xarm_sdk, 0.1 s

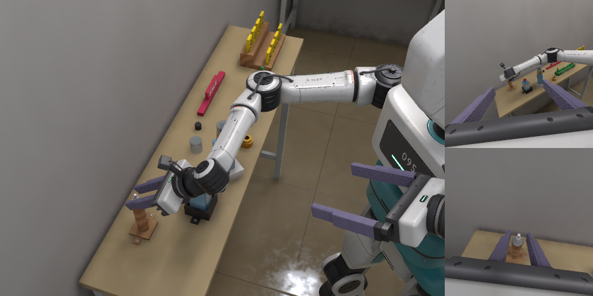R 715 -235 146, 65 -46 -61, -58 -81 -1, 39. L 356 64 411, 52 -76 -39, -85 -52 -11, 128. Camera 701 483 1088, -19 -64 -75, -95 30 -1
right.set_servo_cartesian([714.7, -234.6, 145.9, -179.5, -52.3, -35.9])
right.set_gripper_position(260)
left.set_servo_cartesian([355.9, 64.2, 410.7, -163.8, -66.1, -73.5])
left.set_gripper_position(850)

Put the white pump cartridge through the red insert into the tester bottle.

right.set_servo_cartesian([714.6, -234.5, 145.9, -179.4, -52.3, -35.9])
right.set_gripper_position(84)
left.set_servo_cartesian([355.9, 64.2, 410.7, -163.8, -66.1, -73.4])
